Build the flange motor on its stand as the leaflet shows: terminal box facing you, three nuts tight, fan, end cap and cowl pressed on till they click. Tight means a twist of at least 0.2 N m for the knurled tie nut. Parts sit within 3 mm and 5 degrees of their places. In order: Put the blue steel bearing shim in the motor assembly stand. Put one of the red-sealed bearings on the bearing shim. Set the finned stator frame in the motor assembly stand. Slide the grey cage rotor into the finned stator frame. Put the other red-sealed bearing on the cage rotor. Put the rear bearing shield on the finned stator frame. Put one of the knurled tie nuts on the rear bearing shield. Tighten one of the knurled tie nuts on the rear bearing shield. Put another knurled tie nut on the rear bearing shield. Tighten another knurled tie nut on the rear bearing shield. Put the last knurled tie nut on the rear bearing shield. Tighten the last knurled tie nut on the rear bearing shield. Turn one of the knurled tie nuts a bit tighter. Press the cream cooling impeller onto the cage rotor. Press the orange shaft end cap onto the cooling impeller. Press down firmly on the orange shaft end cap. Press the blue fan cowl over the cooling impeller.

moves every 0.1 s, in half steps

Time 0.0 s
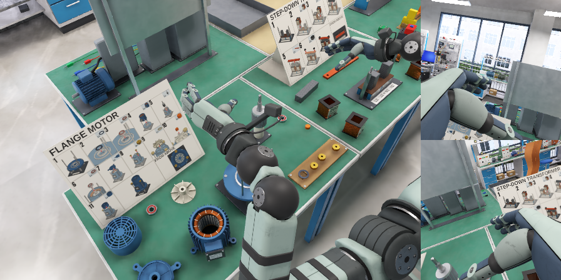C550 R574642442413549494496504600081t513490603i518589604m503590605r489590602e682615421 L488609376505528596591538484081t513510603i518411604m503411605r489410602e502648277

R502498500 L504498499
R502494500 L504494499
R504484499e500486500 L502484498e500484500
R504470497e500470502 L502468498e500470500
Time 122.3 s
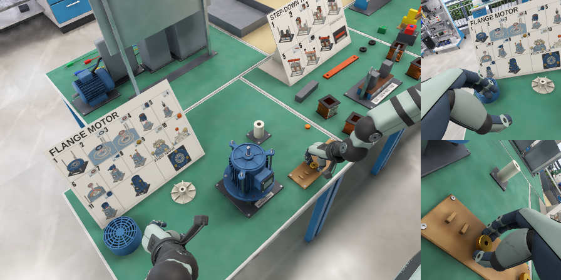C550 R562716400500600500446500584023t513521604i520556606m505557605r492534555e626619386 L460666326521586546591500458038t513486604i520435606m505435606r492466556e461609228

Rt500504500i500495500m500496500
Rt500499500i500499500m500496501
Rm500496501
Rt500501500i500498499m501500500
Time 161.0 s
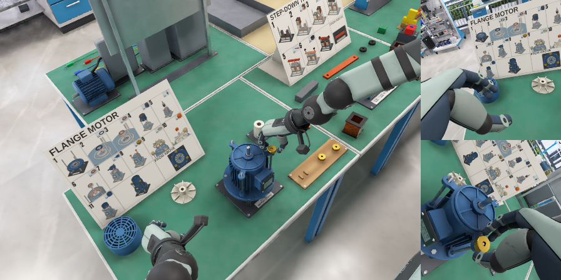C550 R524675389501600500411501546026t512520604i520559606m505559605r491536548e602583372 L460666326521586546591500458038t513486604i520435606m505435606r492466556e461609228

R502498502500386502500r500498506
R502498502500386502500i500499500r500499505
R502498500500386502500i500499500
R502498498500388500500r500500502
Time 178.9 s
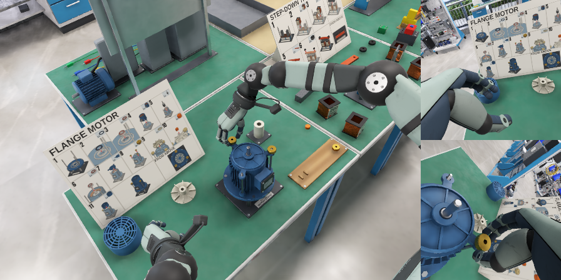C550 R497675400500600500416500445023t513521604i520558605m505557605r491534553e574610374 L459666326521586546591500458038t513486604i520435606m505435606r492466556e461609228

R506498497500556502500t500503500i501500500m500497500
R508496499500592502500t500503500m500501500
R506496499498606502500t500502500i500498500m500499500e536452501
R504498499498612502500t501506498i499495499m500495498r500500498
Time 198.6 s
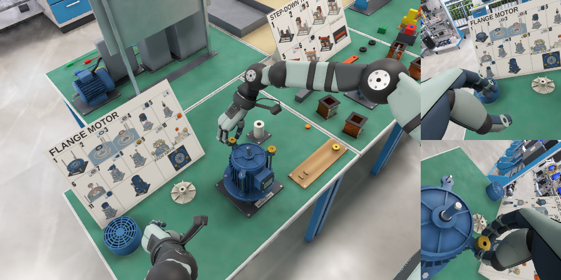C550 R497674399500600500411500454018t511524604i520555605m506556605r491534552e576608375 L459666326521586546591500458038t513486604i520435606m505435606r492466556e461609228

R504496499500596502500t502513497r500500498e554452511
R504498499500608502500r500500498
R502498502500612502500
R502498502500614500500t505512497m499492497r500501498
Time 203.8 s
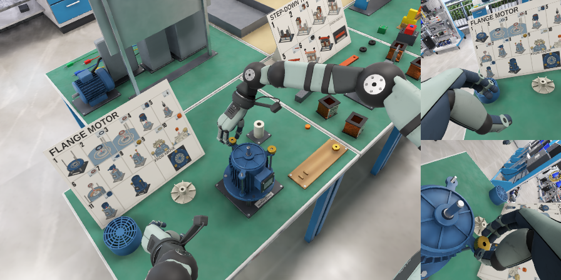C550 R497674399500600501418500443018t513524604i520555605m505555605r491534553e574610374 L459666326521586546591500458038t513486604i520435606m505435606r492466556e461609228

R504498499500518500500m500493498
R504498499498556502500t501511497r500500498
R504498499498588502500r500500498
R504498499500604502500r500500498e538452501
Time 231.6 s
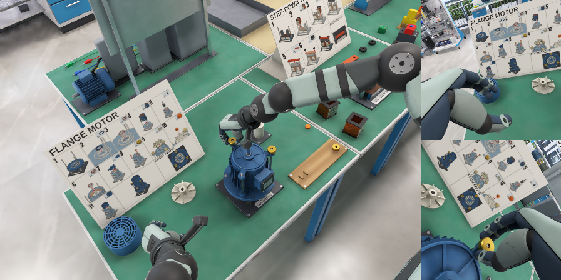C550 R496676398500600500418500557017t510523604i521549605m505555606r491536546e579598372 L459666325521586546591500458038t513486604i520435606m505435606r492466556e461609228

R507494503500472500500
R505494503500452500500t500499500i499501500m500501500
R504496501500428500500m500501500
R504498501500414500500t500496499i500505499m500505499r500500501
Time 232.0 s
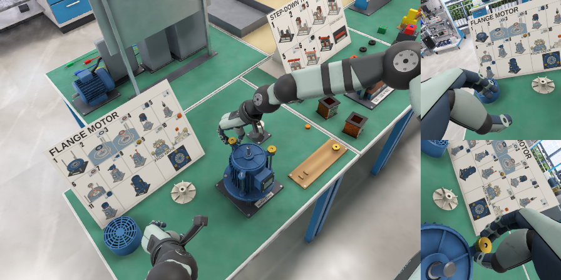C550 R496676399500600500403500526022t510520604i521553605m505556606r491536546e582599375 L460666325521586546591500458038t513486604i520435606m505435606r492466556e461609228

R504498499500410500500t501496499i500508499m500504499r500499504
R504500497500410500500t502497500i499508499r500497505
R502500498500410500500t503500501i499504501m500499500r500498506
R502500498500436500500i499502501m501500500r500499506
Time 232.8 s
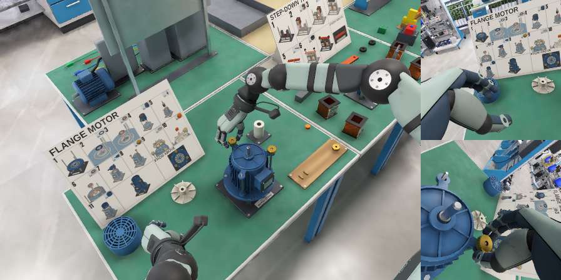C550 R496676399500600500410500456025t513520604i520559605m505558605r491534555e576608375 L460666326521586546591500458038t513486604i520435606m505435606r492466556e461609228

R502498498500514500500i500495500m500496500
R502500500498528500500t500498500i500494500m500495500
R502500502500546500500i500494500m500495500
R504498499500558500500i500494500m500495500e525480505
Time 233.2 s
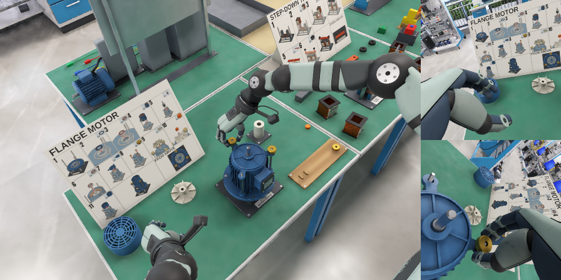C550 R496677399500600500403500475022t513518604i520553606m505552606r491534555e579605375 L459666326521586546591500458038t513486604i520435606m505435606r492466556e461609228

R506496499500562500500t501509499i499496499m500497499
R506498501500562500500t502520495i499493497m499493496r500500498
R504498501500562500500t503528490i498488494m499487492
R504498501500562502500t503527490i498487494m499486492r500500497
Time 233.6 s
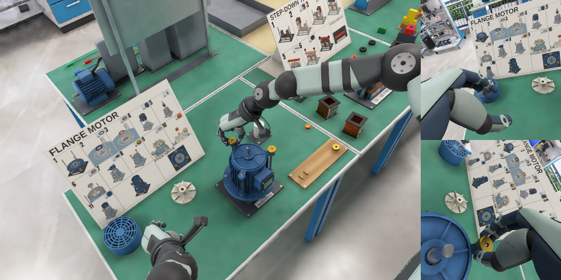C550 R496677399501600499402501520017t511522604i521551605m505553605r491534554e583600375 L460666325521586546591500458038t513486604i520435606m505435606r492466556e461609228

R502498502502560502500t505527490i497486494m499484492
R502496502502546500500i497487495r500500498
Rt509526490m499483492r500500498
R505496503500506500500t510527490r500500498
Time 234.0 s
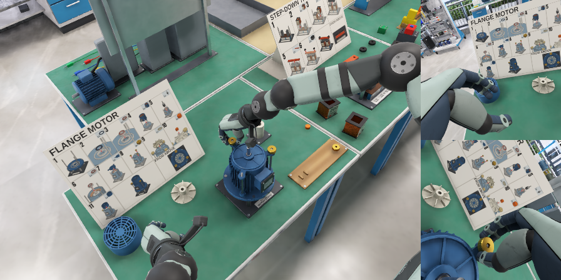C550 R496677398500600500413500549016t507523604i521549605m505553605r491534551e580598373 L459666325521586546591500458038t513486604i520435606m505435606r492466556e461609228

hold
Rt511526491m499484493r500500498
R505496503500494500500t505513497i498494498m500492497r500500499
R505496503500486500500t499500500i500499500m501500500r500500501
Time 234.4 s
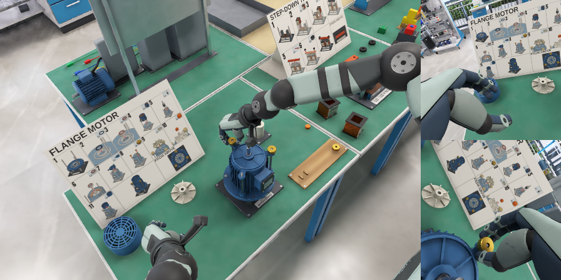C550 R496677399500600500412500548016t509522604i521549605m504553605r491534549e580598373 L459666325521586546591500458038t513486604i520435606m505435606r492466556e461609228

R504494501500480500500t499500500i500500499m501501500
R504494501500478500500t499500500i500500499
R504494501500482502500t499500499i499500499m500501499
Rt499499500i499501500m500502500
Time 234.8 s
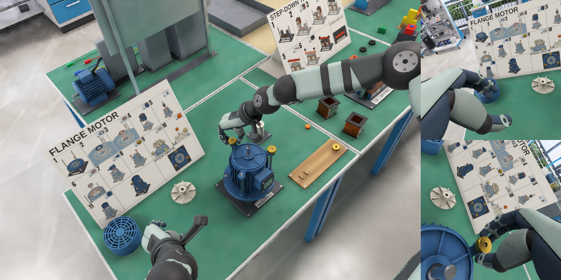C550 R496676399500600500407500536020t508520604i522552605m505554605r491534551e582598374 L460666326521586546591500458038t513486604i520435606m505435606r492466556e461609228

R504498499500498500500t500496499i499505500m500505500
Rt503495500i500509500m500506500r500500502
Rt504498500i499509500r500500503
Rt504500501i499505501r500500504
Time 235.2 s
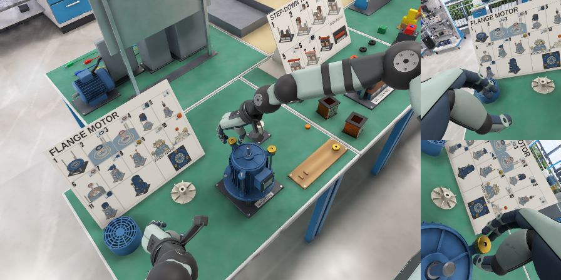C550 R496676399500600500406500535031t510516604i521560605m505560605r491534552e582598374 L460666326521586546591500458038t513486604i520435606m505435606r492466556e461609228

R502498498500496500500t503502500i499500500m501500500
R502498498500484500500t502502500m500499500
R504500499500466500500
R504500499500444500500
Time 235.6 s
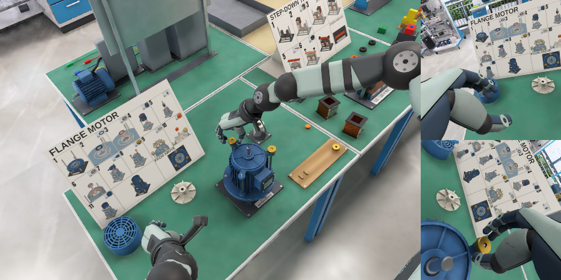C550 R496676399500600500403500523029t512518604i520560605m505560605r491534555e582599375 L459666325521586546591500458038t513486604i520435606m505435606r492466556e461609228

R504500499500428500500
R504498499500420500500
R504498499500422500500
R502498498500438500500
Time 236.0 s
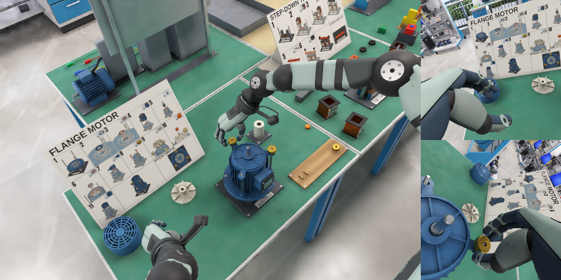C550 R496676399500600500405500469029t513519604i520560605m505560605r491534555e579605375 L460666326521586546591500458038t513486604i520435606m505435606r492466556e461609228

R504498497500458500500
R504498497500478500500
hold
hold
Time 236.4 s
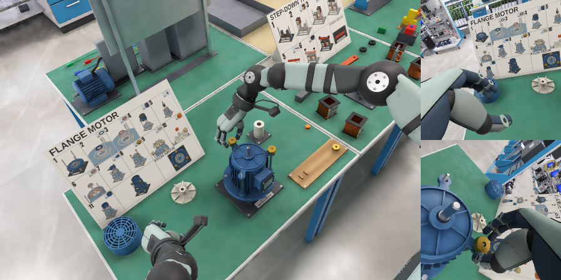C550 R496675399500600500413500451029t513519604i520560605m505560605r491534555e575609374 L460666325521586546591500458038t513486604i520435606m505435606r492466556e461609228

hold
hold
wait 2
R506498501
hold
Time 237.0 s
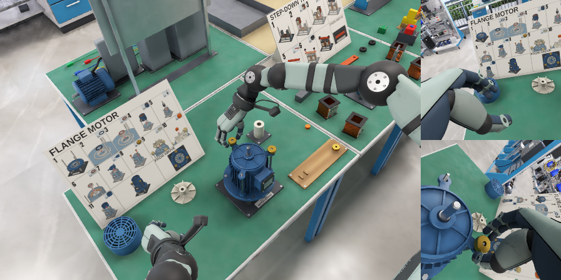C550 R496675399500600500413500451029t513519604i520560605m505560605r491534555e575609374 L459666326521586546591500458038t513486604i520435606m505435606r492466556e461609228

R504498499
hold
Rt500499500i500501500
R504502497500502500500t500500501
R503504495500506502500t501507499i499497500m500496499r500500499
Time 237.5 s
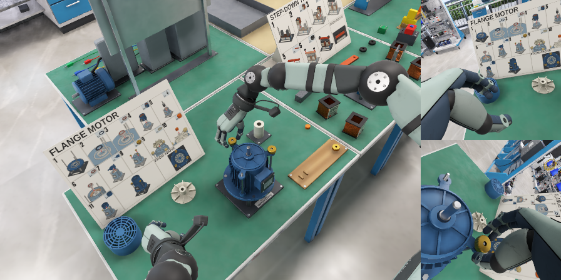C550 R496676399500600500413500451030t512518604i520561605m505560605r491534555e575609375 L459666326521586546591500458038t513486604i520435606m505435606r492466556e461609228

R504502497500508502500t500501500i500499500m500498500r500500501
R504500497500508500500t500503500i500496500m500496500
R504500497500510500500t500499500i500496500m500496500r500500501
R504498497500514500500t500499500m500495500
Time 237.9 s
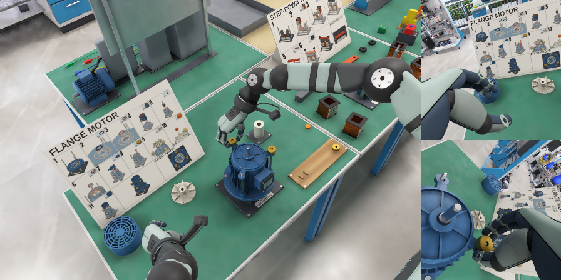C550 R496676399500600500409500458023t513520604i520556605m505555605r491534556e577608375 L460666326521586546591500458038t513486604i520435606m505435606r492466556e461609228

R502498500500528500500i500496500m500495500
R502498500500546500500i500496500m500501500
R504498499500556502500i500496500e525480507
R506498499500560502500i500496500
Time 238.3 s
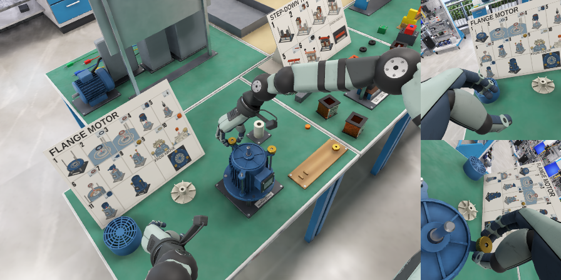C550 R496676399500600500400500490022t512519604i520553605m505555605r491534556e581603376 L459666325521586546591500458038t513486604i520435606m505435606r492466556e461609228

R504498499500562500500t501508499i499498499m500496499r500500499
R504498499500562500500t502518495i499493497m500490496r500500497
R502498500500560500500t503526491i498488495m499486494
R504498501500560500500t502518495i499492497m499489496
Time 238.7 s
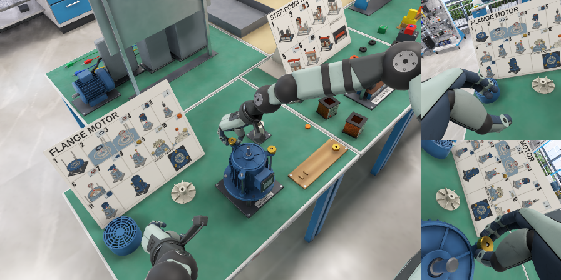C550 R496676398500600500406500535017t511523604i520551604m505554605r491534553e582599375 L459666325521586546591500458038t513486604i520435606m505435606r492466556e461609228

R504496501500546502500t503518495r500500498
Rt505520493i498491497m500487495r500500498
R505498503500506500500t508523491i497490496m500485493r500500498
Rt508524491r500500498
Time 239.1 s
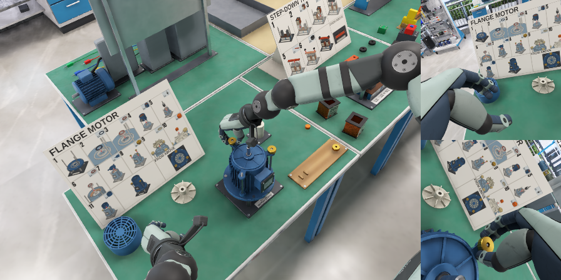C550 R496676398500600500413500549016t509523604i520551604m505554605r491534551e581598373 L459666325521586546591500458038t513486604i520435606m505435606r492466556e461609228

R504498499500500500500t509524491r500500498
Rr500501498
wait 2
Rt510524490r500501498
R504498499
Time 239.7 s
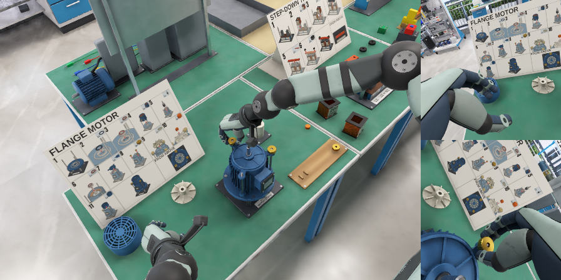C550 R496676398500600500412500548016t509524604i520551604m505554605r491535548e581598373 L459666325521586546591500458038t513486604i520435606m505435606r492466556e461609228

hold
hold
hold
R504498501500494500500t506516495i499493498m500489496
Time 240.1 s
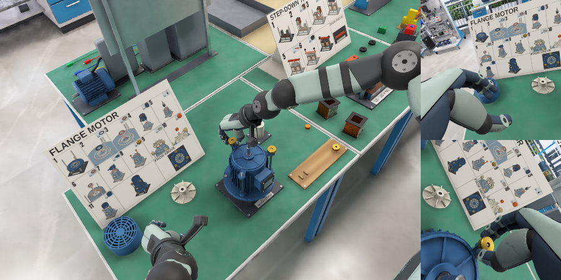C550 R496676398500600500412500548015t514524603i520551604m505554605r491536547e581598373 L459666326521586546591500458038t513486604i520435606m505435606r492466556e461609228

R505496505500486500500t498503499i500499499m500497499
R507494505500476500500t495499500i500501500m500501500
R505492503500466500500t495498500i500501500
R505494503500448500500i500501500m500501500
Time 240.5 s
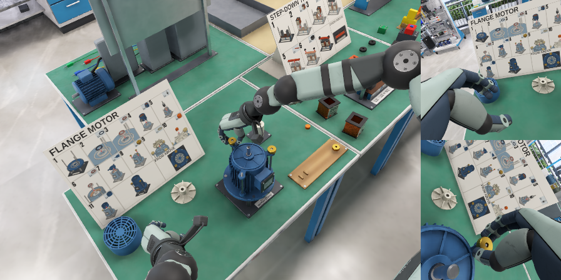C550 R496676398500600500407500536019t516523604i520553605m505555606r491536547e582598374 L459666325521586546591500458038t513486604i520435606m505435606r492466556e461609228

R504496501500432500500t496499500m500501500
R504500499500424500500t498497500i500503500m500504500
R502500498500422500500
R502500498500422500500i499502500
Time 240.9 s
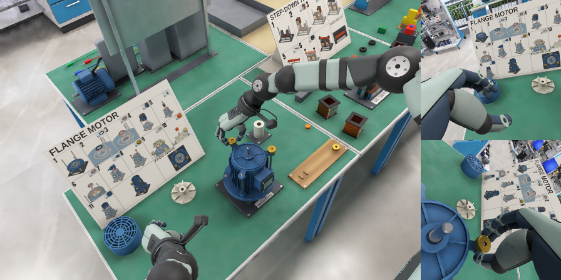C550 R496676399500600500402500481026t511519604i520556605m505559606r491536547e581603375 L460666326521586546591500458038t513486604i520435606m505435606r492466556e461609228

R504498497500428500500t500501500m500500499r500500501
R504502497500460502500t501502500i500501500m500499500r500499504
R504504497500494500500t502501501i500500501m500498500r500498508
R504502497500510500500t502504500i500497500m500496500
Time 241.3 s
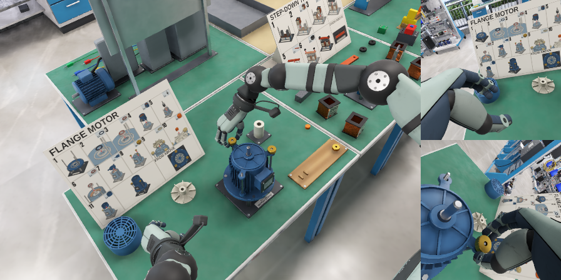C550 R496676399500600500412500452025t511520604i520557605m505558605r491534551e576609375 L459666326521586546591500458038t513486604i520435606m505435606r492466556e461609228

R504498499500512500500t501504500i500496500m500495500
R504498499498514500500t501505500i500495500m500495500
R502498498500518500500t501499500i500501500m500495500
R502500498500534502500t501504499i500498499m500498499
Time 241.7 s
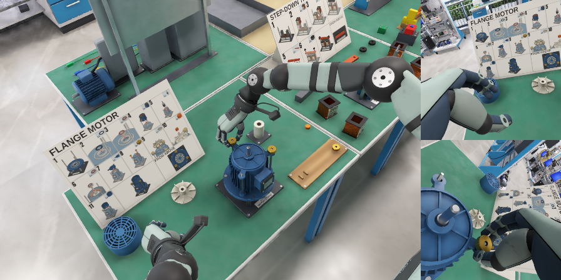C550 R496676399500600500408500460020t512521605i520554606m505554606r491534555e577607375 L460666326521586546591500458038t513486604i520435606m505435606r492466556e461609228

R504500499500552502500t502516496i499493498m500494497r500500499
R506498499500560500500t503527491i498488496m500491495r500500497
R504496497500562500500m500490495e516484502
R502498498500562500500t505521492
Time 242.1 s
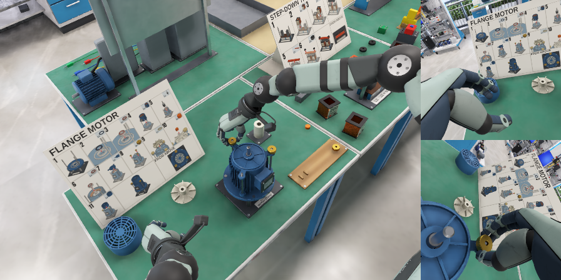C550 R496676399500600500400500501017t508524604i520553605m506553605r491534553e582601376 L460666326521586546591500458038t513486604i520435606m505435606r492466556e461609228

R502496500500560500500t508523491i498489496m499489495r500500498
R502496500500560500500t511525490i498488496m499487494r500500498
R502496498500558502500t513525490r500500498
R501496494500536502500i498487495m499489495r500500498
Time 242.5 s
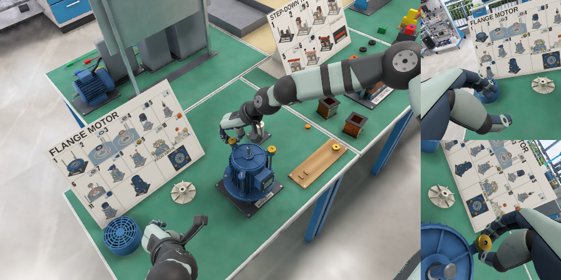C550 R497677400500600500410500544014t506526603i520553605m506551604r491534550e582598374 L459666326521586546591500458038t513486604i520435606m505435606r492466556e461609228

R501496492i497486495m499491496r500501498
R501496492500502500500
Rt515523491r500501498
R499496492
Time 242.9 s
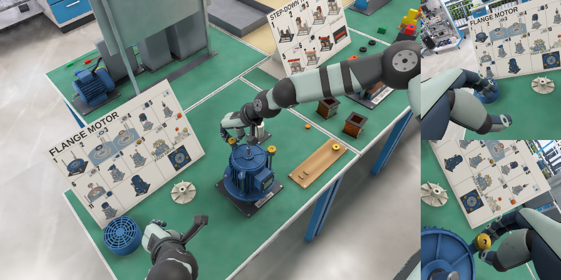C550 R497677400499600501413499549012t507527603i519554605m506550603r491535548e581598373 L460666326521586546591500458038t513486604i520435606m505435606r492466556e461609228

hold
R498496488500496500500t511517494i499488496m499495498r500501500
R496494488498488500500t503506499i500496499m500499500r500500501
R496494488498482498500t499499500i499500500m500502501
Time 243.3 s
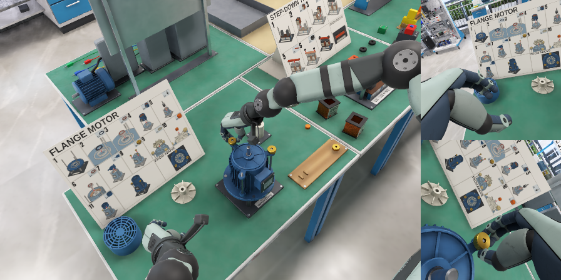C550 R497676400500600500412499547012t508526603i520555605m505548603r491535548e582598374 L460666326521586546591500458038t513486604i520435606m505435606r492466556e461609228

R496494488500478500500i499500500
R498492488500476500500t500500499i499500500m501502500
Rt501500500i500501500m501501500
R499496492500492500500t501498499i500503499m501503499
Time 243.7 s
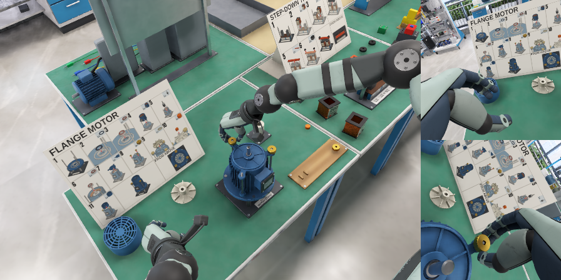C550 R497676400500600500407500536018t506523603i519556606m506553605r491535548e582598374 L460666326521586546591500458038t513486604i520435606m505435606r492466556e461609228

Rt503495500i500506499m500507499r500499502
Rt506494501i501505500m499508500r500499504
Rt507495501i501502500m499507501r500499505
Rt504498501m500503501r500500504
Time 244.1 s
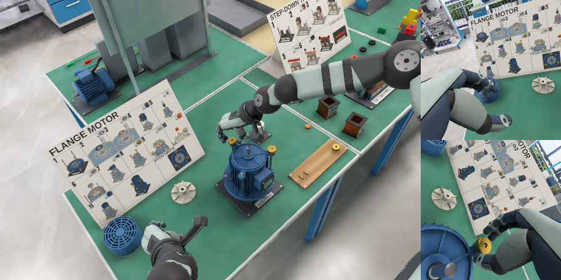C550 R496675399500600500406500534031t511518604i520561605m505561604r491534552e582598374 L459666325521586546591500458038t513486604i520435606m505435606r492466556e461609228

R504500501500492500500t502501501i501500500m500501501r500500504
R504500499500478500500t501508500i500497500m500497500r500500501
R504500499498458500500t501516497i499493499m499493498r500500498
R504498499498436500500t502522494i498489498m499489497
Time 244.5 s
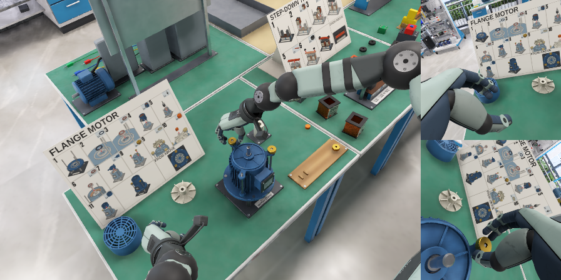C550 R496676399500600500403500524026t513521604i520560605m505560605r491534555e583599375 L459666325521586546591500458038t513486604i520435606m505435606r492466556e461609228

R502498502500424500500t499496501i500502501m500502501r500500501
R500496502500418502500t498493501
R500498500500426500500t496492501i501506501m501505502
R502500500500446500500t497495500i500502500r500500501
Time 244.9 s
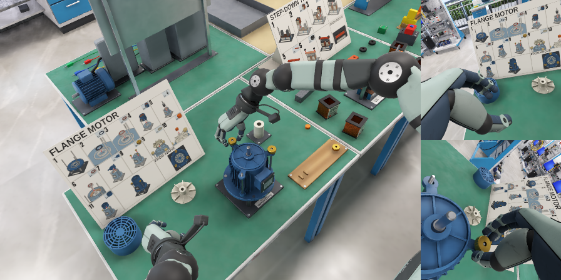C550 R496676399500600500407500464029t513518605i520560606m505560605r491534555e578606375 L460666326521586546591500458038t513486604i520435606m505435606r492466556e461609228

R504498497500468500500t499499500m500501500
R506496497500486500500t500501500m500500499
hold
hold
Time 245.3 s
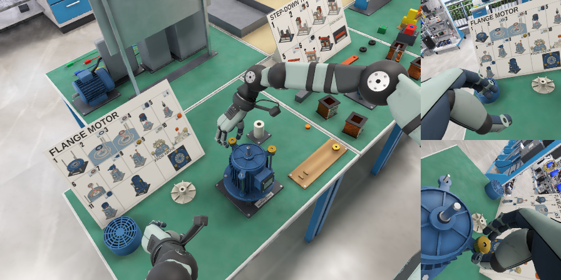C550 R496675399500600500413500451031t512517605i520560606m505561605r491534555e575609375 L460666325521586546591500458038t513486604i520435606m505435606r492466556e461609228

hold
R504502499500504500500t501503499i500498499
R504504499500508500500i500497500m500499501
R506502499500508500500t500506500i500495500m500496501
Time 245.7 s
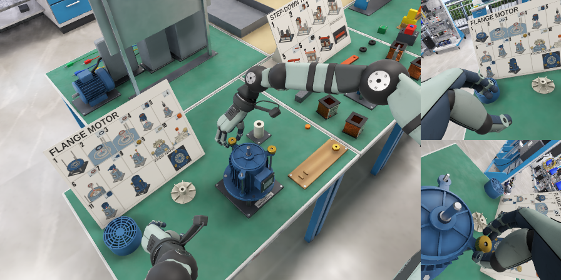C550 R496676399501600499412500453027t513520604i520559605m505561605r491534555e576609375 L459666326521586546591500458038t513486604i520435606m505435606r492466556e461609228

R504500499500508502500t500504500m500495500
R504500497500512502500i500495500m500494500
R504498497500518500500t500499500i500495500m500494500
R502498500500532500500i500500499m500494500
